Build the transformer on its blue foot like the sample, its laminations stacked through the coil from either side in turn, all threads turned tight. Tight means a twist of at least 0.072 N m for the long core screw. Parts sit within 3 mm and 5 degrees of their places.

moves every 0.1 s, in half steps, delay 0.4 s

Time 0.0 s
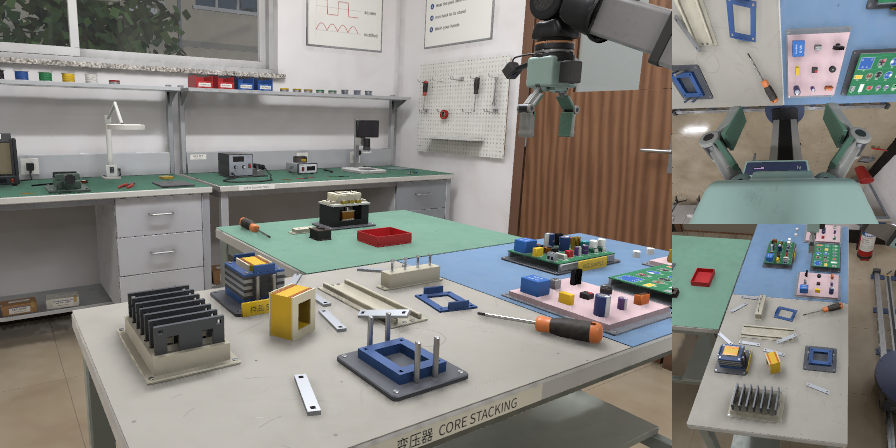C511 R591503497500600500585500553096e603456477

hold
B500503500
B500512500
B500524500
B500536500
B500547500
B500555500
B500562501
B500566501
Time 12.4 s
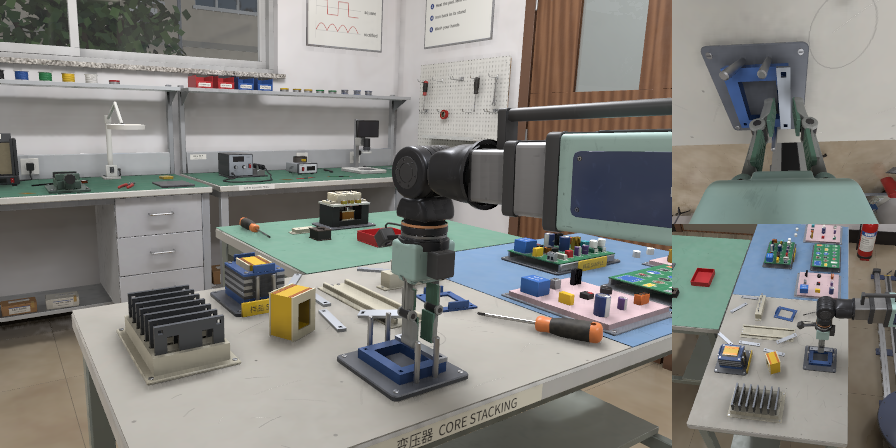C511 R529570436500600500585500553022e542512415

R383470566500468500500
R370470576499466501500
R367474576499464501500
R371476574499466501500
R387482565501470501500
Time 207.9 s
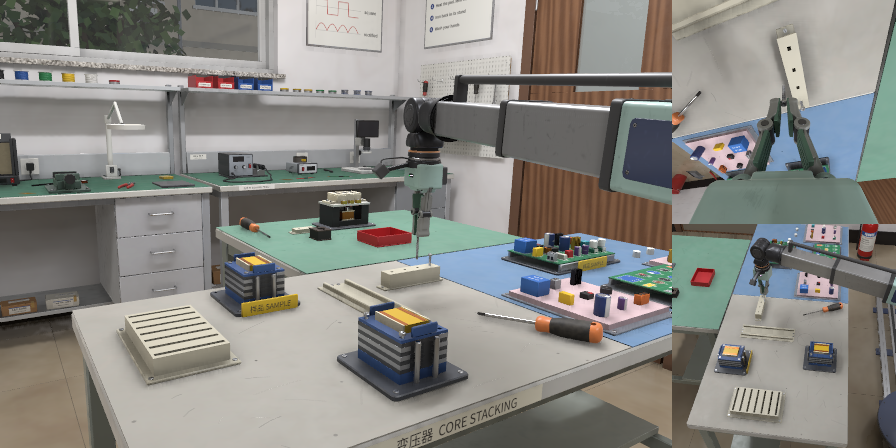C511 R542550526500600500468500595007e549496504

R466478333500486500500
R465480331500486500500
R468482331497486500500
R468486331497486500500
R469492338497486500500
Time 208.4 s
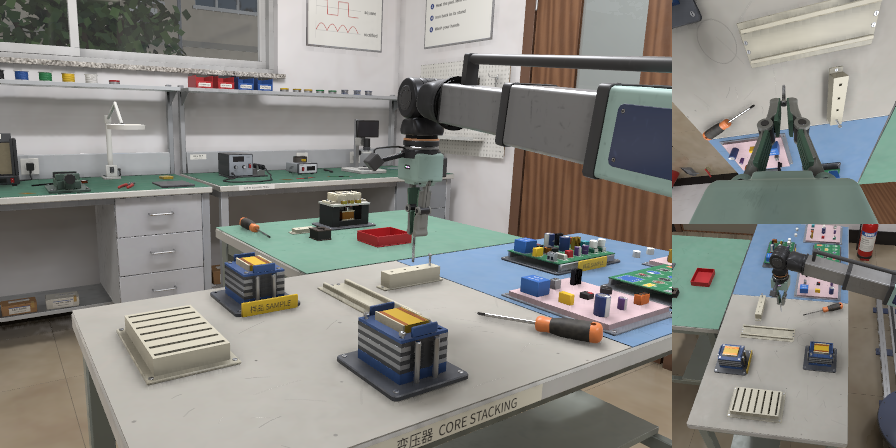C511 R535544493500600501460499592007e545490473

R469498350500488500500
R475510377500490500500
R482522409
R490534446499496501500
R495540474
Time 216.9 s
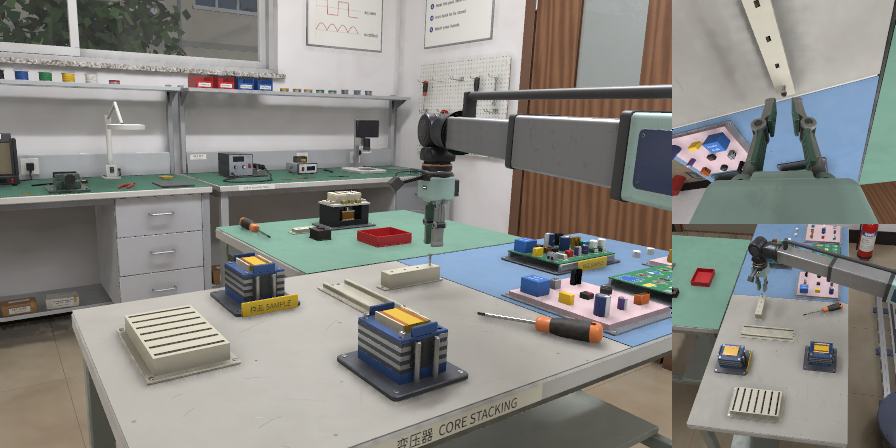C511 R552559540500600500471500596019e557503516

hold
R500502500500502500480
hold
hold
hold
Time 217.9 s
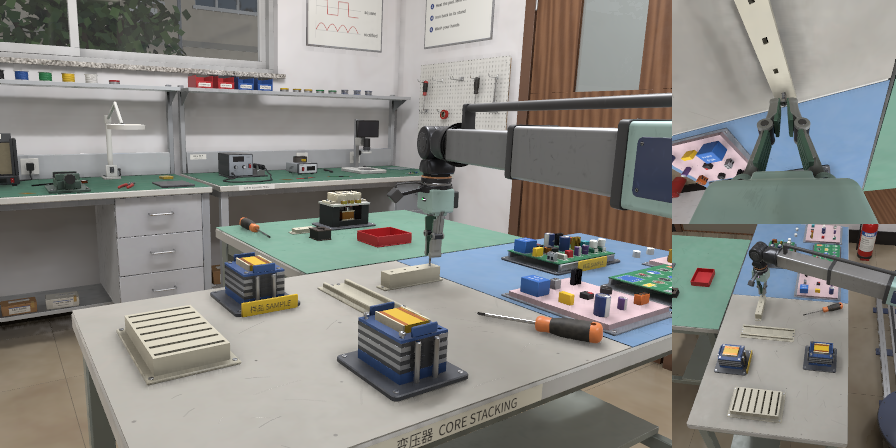C511 R552565540500600500472500596007e557508516

R500464500
R499448499
R499444496
R497450489500498500500
R496456473
R492464449500496500500
R489464422500494500500
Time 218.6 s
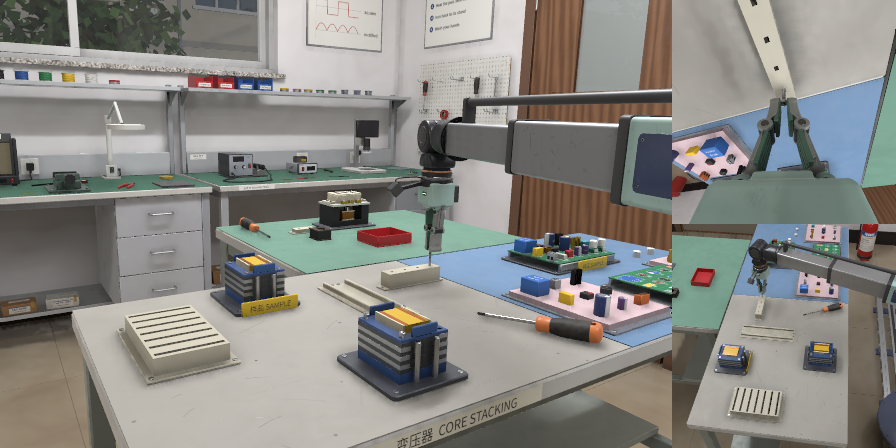C511 R552561540500600500472500596007e557505516

R486466391500492500500
R484468365500490500500
R483472347500490500500
R479472337500488500500
R477474333499488501500
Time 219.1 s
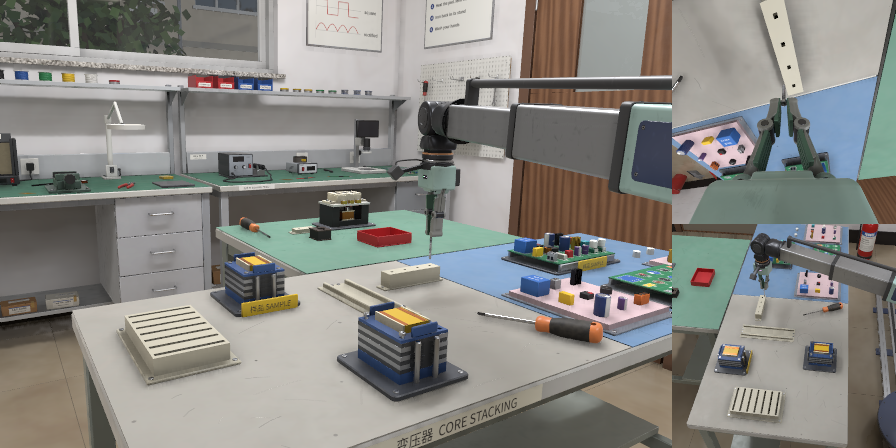C511 R550552534500600500470500595007e556497509

R479478331499488501500
R479482331499490501500
R479482331500490500500
R477482330500490500500
R479484328499490499500
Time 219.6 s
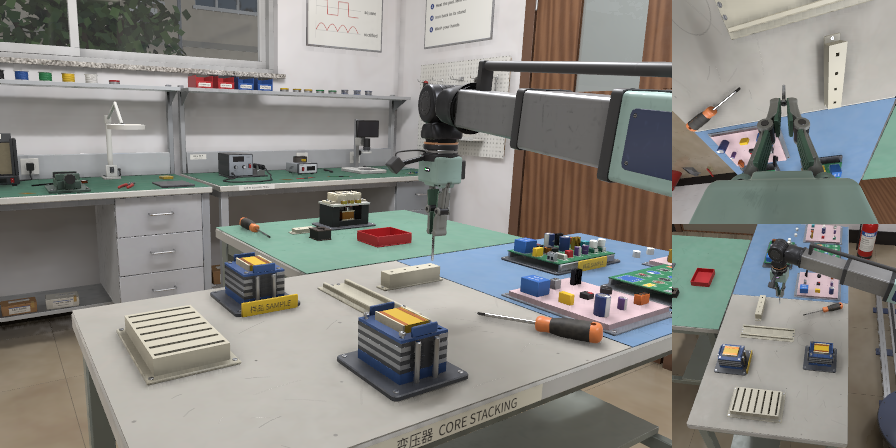C511 R546546504500600501463500593007e553492480

R479488328497488500500
R479490331499488501500
R480494338499488501500
R481498348499490501500
R484504371499490501500
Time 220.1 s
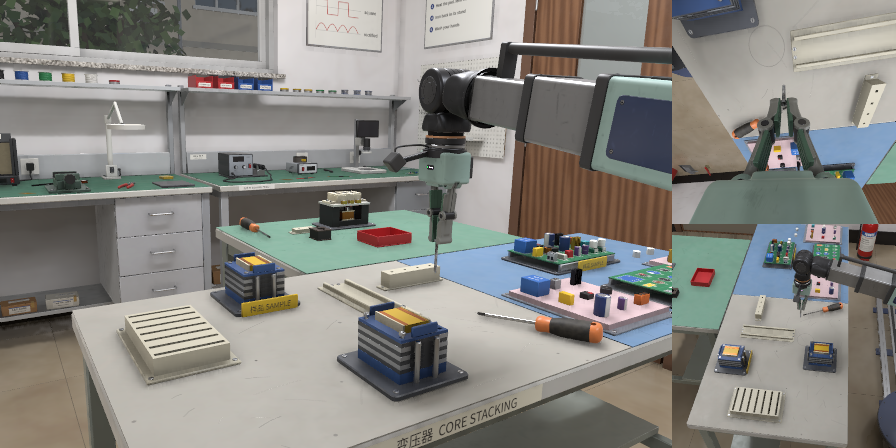C511 R541542470500600501456499590007e551489447

R486510397
R490516426
R494524453499498499500
R498530474
R500534489
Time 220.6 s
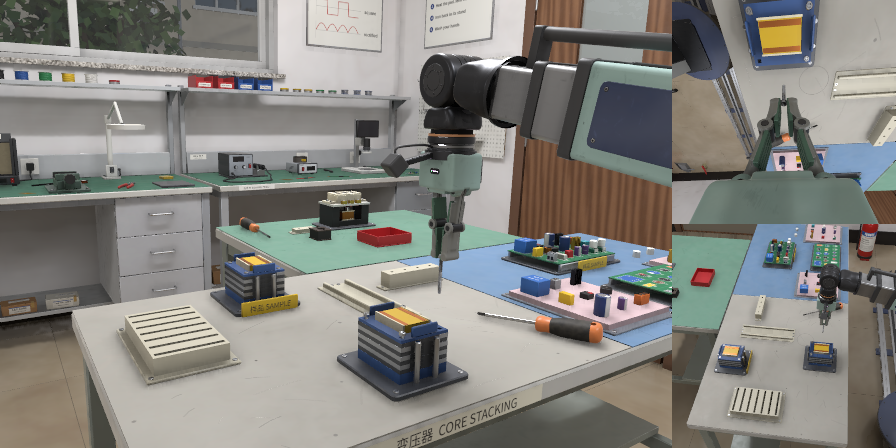C511 R537541438500600500449499586007e549489417

R499526496
hold
hold
hold
hold
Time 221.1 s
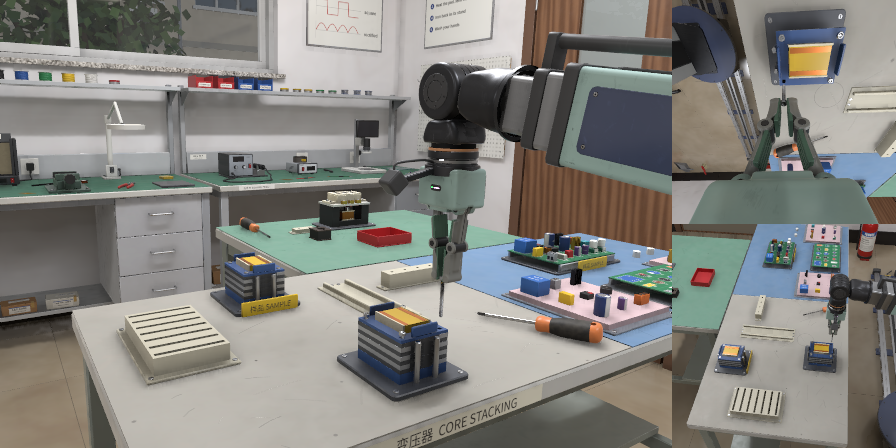C511 R536546428500600500448500585007e549493408

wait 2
R500502500
R500504500
R500506500
R500510500
R500512500
R500516500
R500516500
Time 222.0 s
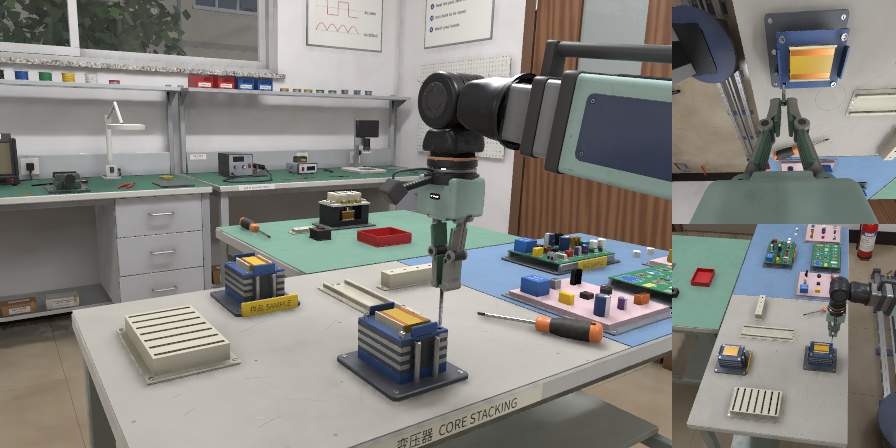C511 R535548428500600500448500585007e549494407

R501516499
R501514499
R500514500
R500516500
R500516500
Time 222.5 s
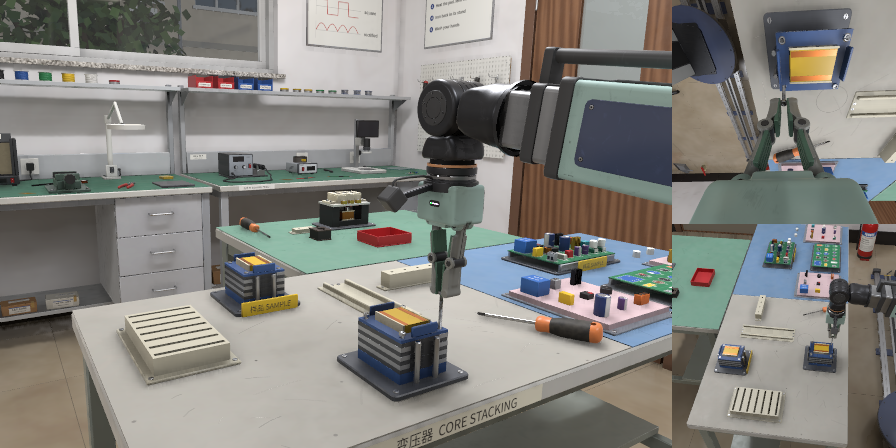C511 R535550428500600500448500585007e549496407

R500516500
R500516500
R500516500
R500516500
R500514500
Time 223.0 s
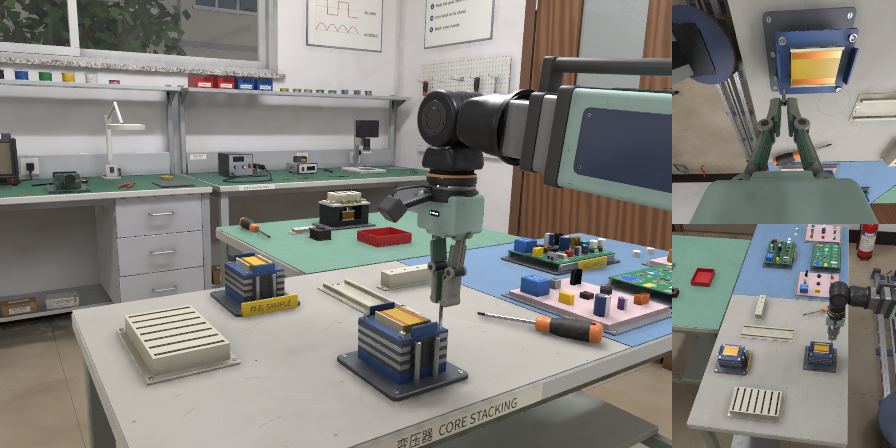C511 R535554428500600500448500585007e549499407

R500514500
R500516500
R500516500
R500516500
R500514500
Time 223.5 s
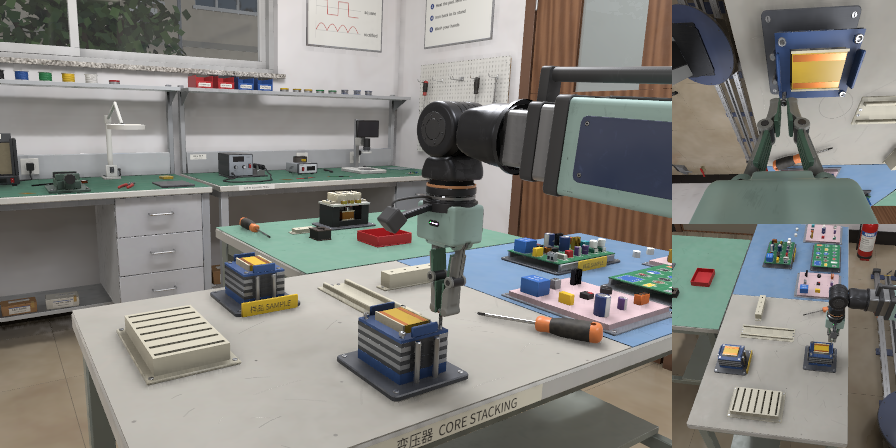C511 R535557428500600500448500585007e549501407

R500514500
R500514500
hold
hold
R500500500
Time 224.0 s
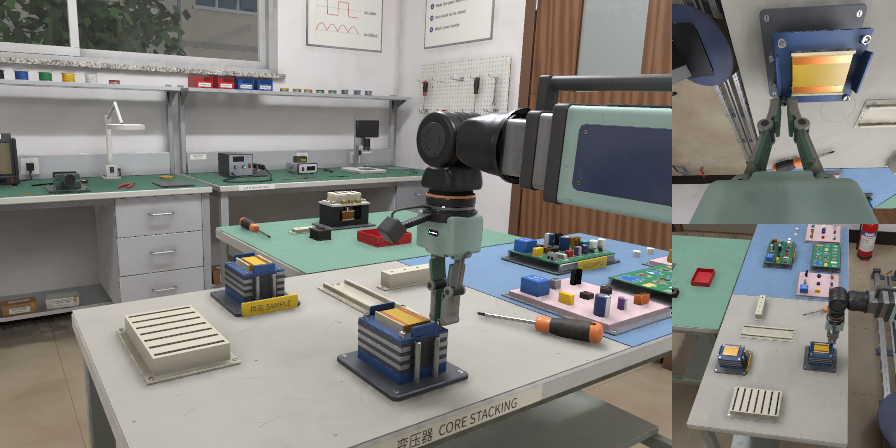C511 R535560428500600500448500585007e549504407

hold
hold
hold
hold
hold
R501500499500500500510
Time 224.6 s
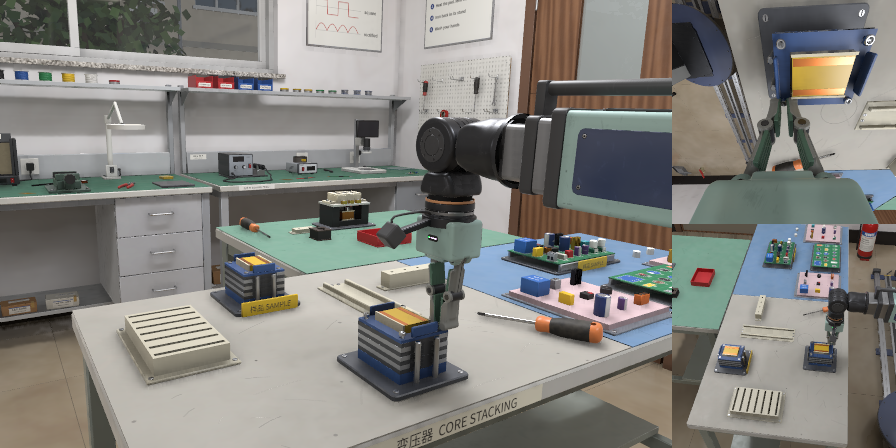C511 R535561428500600500448500585007e549505407

R501500499500498500505
hold
hold
hold
hold
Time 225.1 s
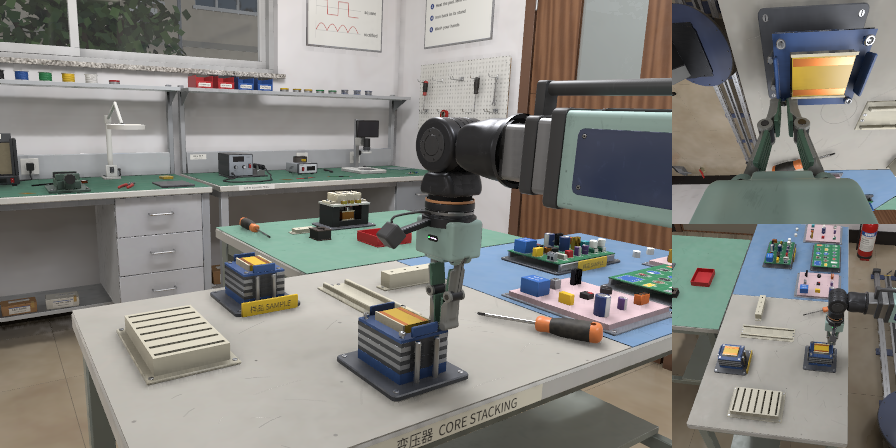C511 R535561428500600500448500585009e549505407

R500484500
R499468501500504500540
R497462500500514500540
R494470497500530500540
R490480493500550500540
R486488491500568500524
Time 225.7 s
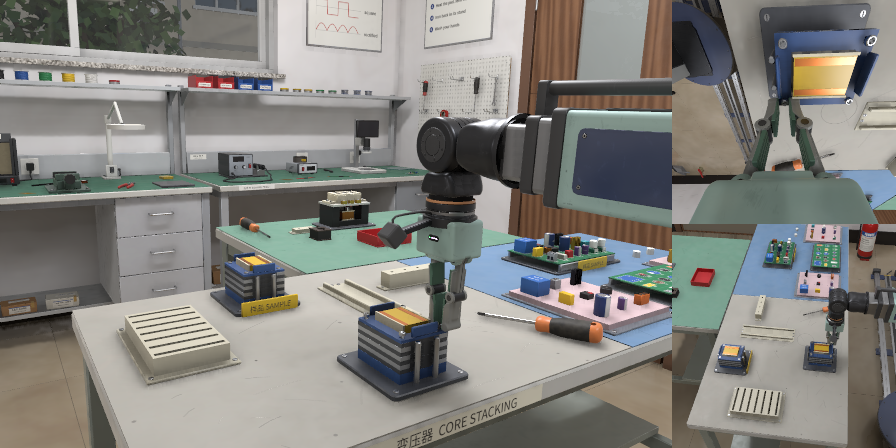C511 R536561428500600500447500585012e549505407

R480494488500580500500
R479500487500586500500
R478504485500588500500
R476506484500590500500
R478510485500590500500
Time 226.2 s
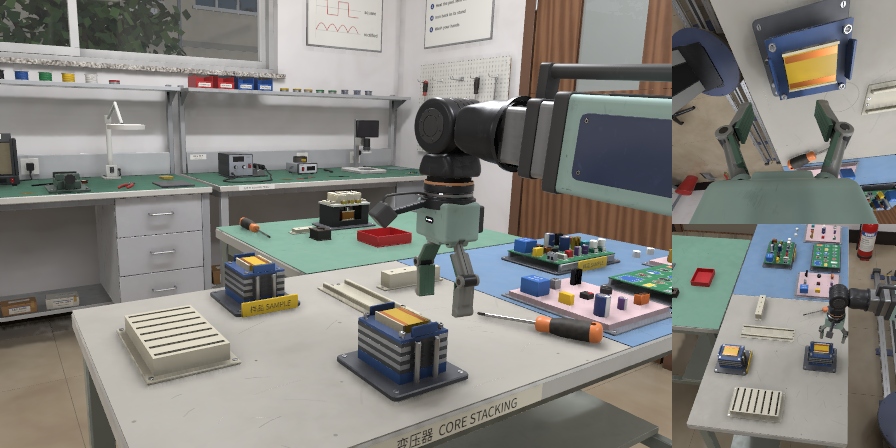C511 R534555427500600500468500595078e548500406

R479514487500588500500
R485516490500576500500
R487520493501562501500
R493526496501542501500
R499532499
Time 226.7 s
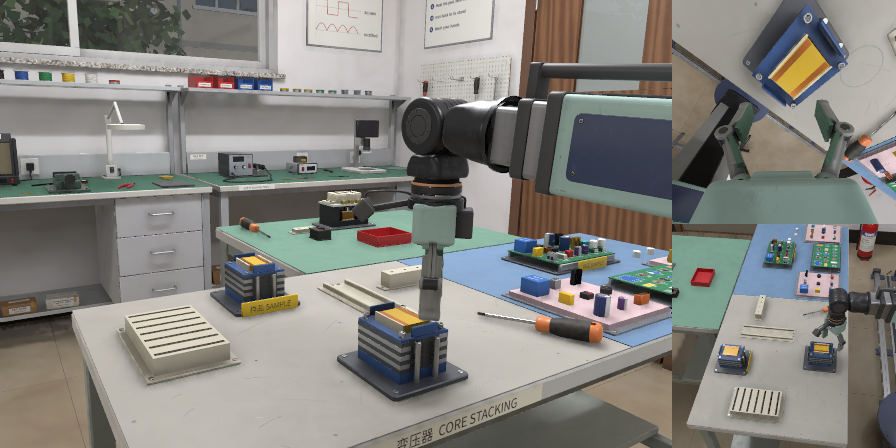C511 R530556424500600500528500596078e544501404

R500526500499510501500
hold
hold
R500500500500500500500
hold
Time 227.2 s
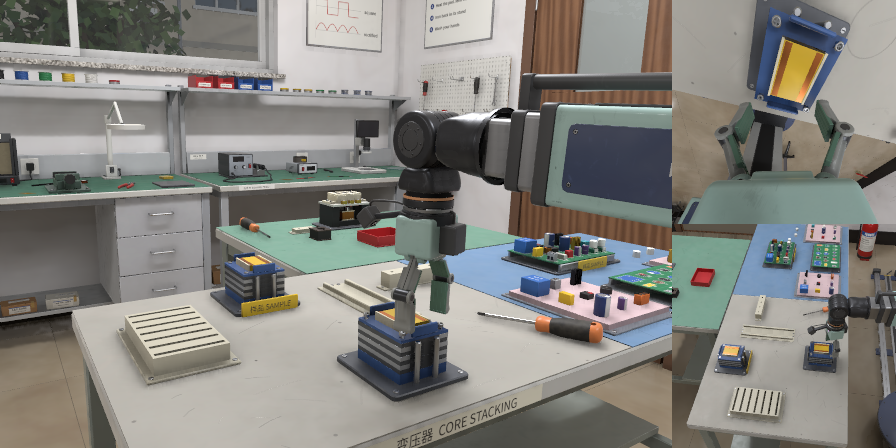C511 R527560423500600501563500577078e543504403

hold
R500502500
R500506500500502500500
hold
R500504500500506500482
R500502500500532500500
R500502500500566500500
R500500500500594500500
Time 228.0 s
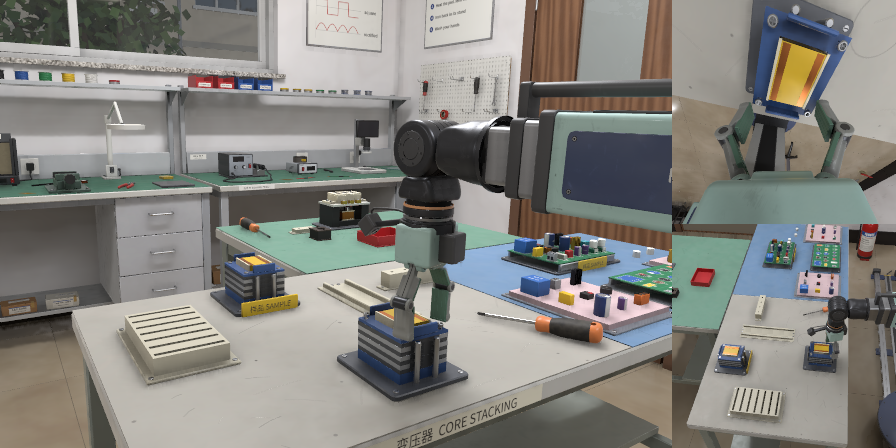C511 R527562423500600500565500576078e543506403

R501498499500604500500
R501498499500582500500
R500496500500546500510
R501496499500488500507
R500496500500440500500
